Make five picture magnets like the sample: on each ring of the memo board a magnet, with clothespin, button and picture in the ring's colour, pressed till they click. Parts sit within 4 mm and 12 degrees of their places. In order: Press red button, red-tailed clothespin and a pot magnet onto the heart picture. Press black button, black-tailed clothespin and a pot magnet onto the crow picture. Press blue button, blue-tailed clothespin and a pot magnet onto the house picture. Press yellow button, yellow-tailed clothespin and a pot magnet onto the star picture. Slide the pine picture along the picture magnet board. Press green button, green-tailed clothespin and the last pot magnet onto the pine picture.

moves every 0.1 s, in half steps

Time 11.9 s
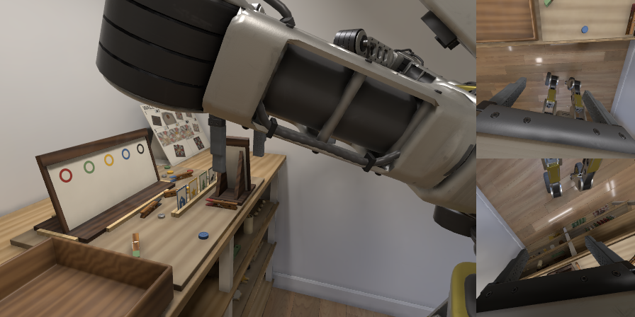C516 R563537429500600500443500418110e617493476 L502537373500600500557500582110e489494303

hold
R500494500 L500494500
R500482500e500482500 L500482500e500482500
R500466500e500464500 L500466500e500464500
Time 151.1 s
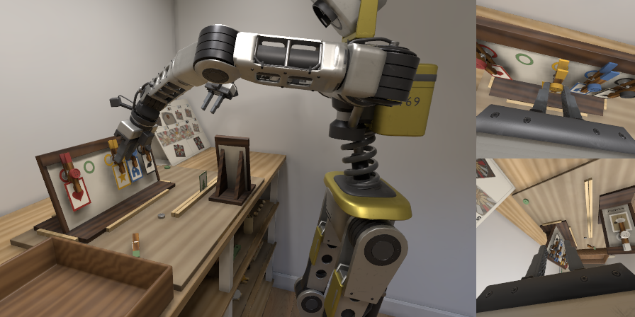C516 R470535540455578457585522452034e566500572 L417561454448584516532502595024e491493393

L486506507497500497509
R500500500 L487504505497500499509
L489504504
L492500503501500502509
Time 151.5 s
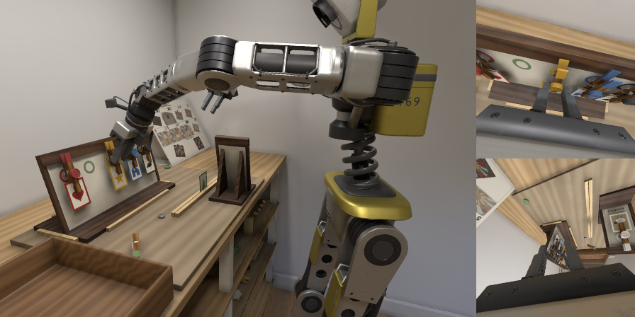C516 R470535540455578457585522452034e566500572 L414562455449585515532503595025e492496398

L496500501501500502509
L496500501
hold
hold
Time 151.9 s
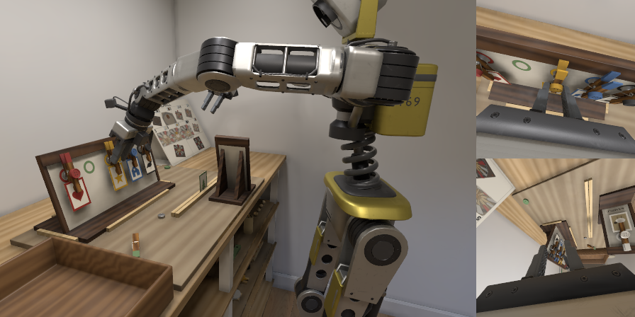C516 R470535540455578457585522452034e566500572 L414562455449585515532503595025e492496398

hold
L502500499
L504498499500500500500
hold
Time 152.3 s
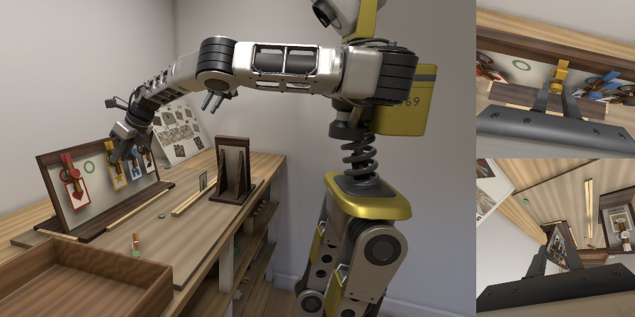C516 R470535540455578457585522452034e566500572 L414562455449585515532503595025e492496398

hold
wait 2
L501500497500500500510
hold
hold
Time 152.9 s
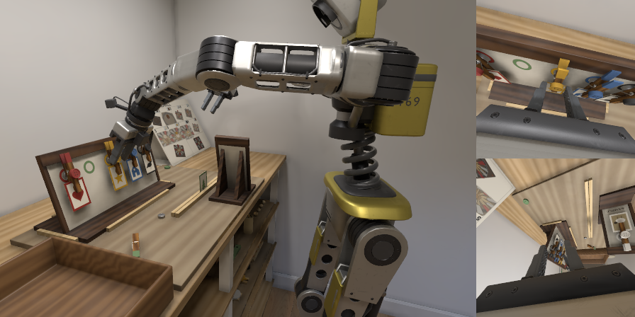C516 R470535540455578457585522452034e566500572 L415562454449585515532503595035e492496397

hold
L506488500
L516470497e501464485
L522464496505494496500
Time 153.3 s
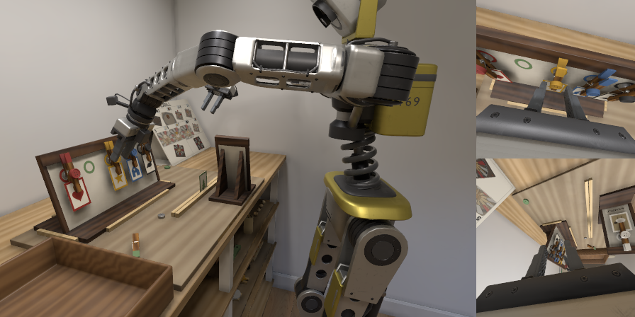C516 R470535540455578457585522452034e566500572 L416559454449584515532503595035e492492396

L523474498514482486500
L532488506526472476500
L545500514532462470500
L562508525534454465500
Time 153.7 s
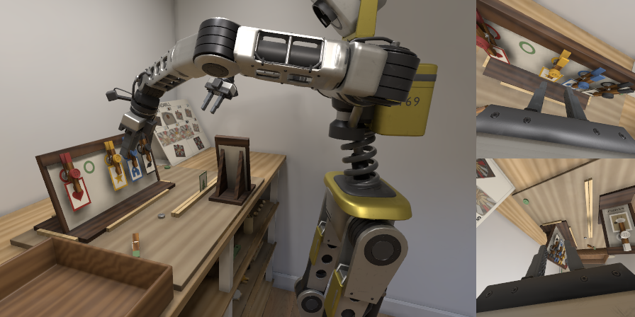C516 R470535540455578457585522452034e566500572 L423556455458589520512484598035e492489391

L576516535533452461500e500498489
L587526541530452458500e502498493
L591530546528450458500
L593534548525450457500
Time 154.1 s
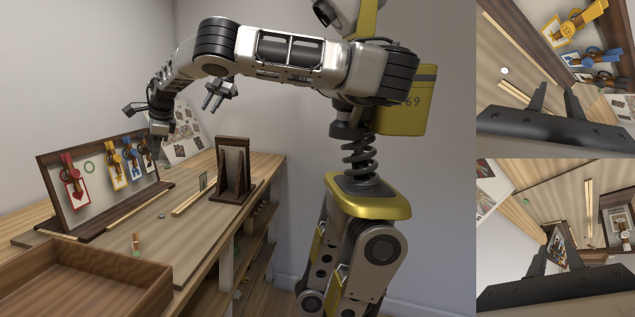C516 R470535540455578457585522452034e566500572 L439560462475593528474466591035e492489390

L593536548520450455500
L591538546518450454500
L586538546516452454500e498524513
L577538543513452453500e500524517
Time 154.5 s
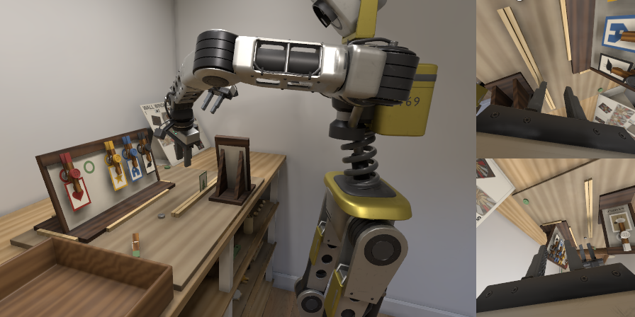C516 R470535540455578457585522452034e566500572 L461568474497593537429472564035e491494391

L564536537508450451500
L547532530505456454500
L529526522503464461500
L513516512501476474500
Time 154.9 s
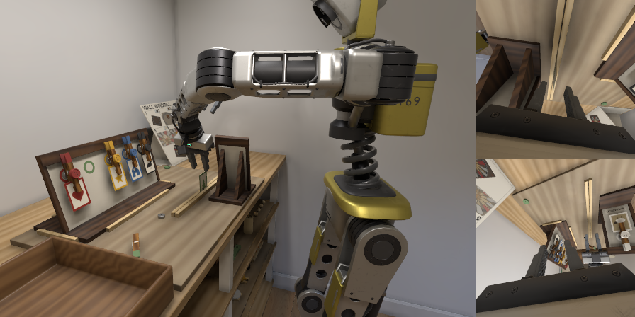C516 R470535540455578457585522452034e566500572 L472575480515589543407498536035e491502395

L504506505500490489500
hold
hold
L502512506500500500479
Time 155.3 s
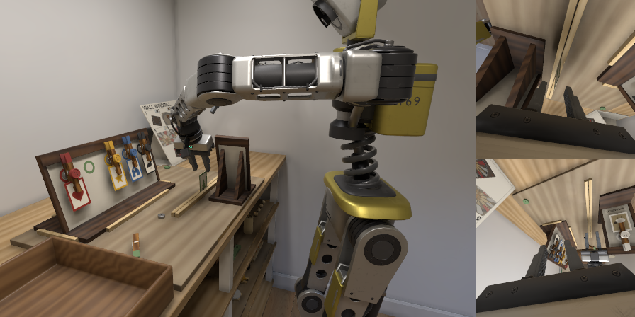C516 R470535540455578457585522452034e566500572 L472576481517588543405503532035e492503396

L504524511
L505526513
L504522511
L503516508
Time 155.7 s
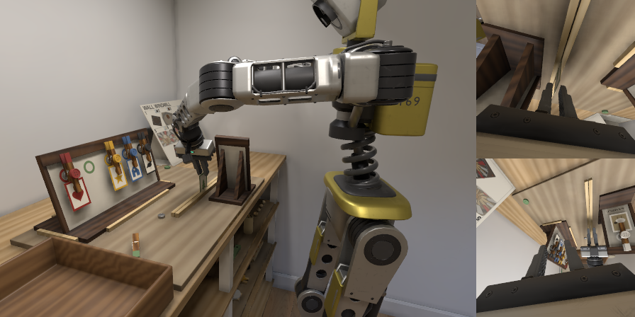C516 R470535540455578457585522452034e566500572 L473581484517588543405503532014e492507399

L501510504
hold
hold
hold
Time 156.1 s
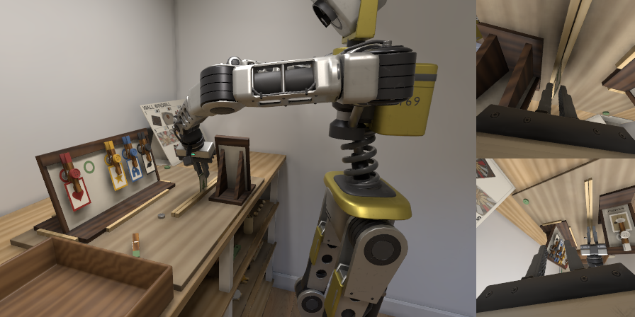C516 R470535540455578457585522452034e566500572 L473582484517588543405503532014e492508399

L500500500500502500497
L500500500500502500496
hold
L501500502500500500497
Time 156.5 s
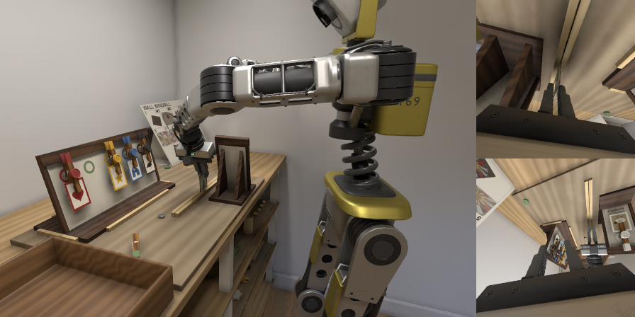C516 R470535540455578457585522452034e566500572 L473582484518588543405503532009e492508399

hold
L500500500500498500497
L498500494
L495500485500500500500
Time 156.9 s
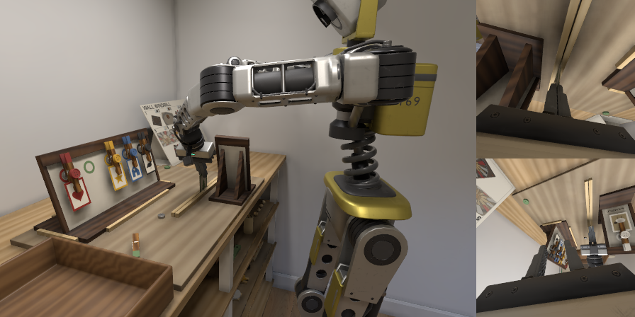C516 R470535540455578457585522452034e566500572 L473582484517588543405503532000e492508399

L490500472
L485500457
L481500447e495492457
L482500443e495490457
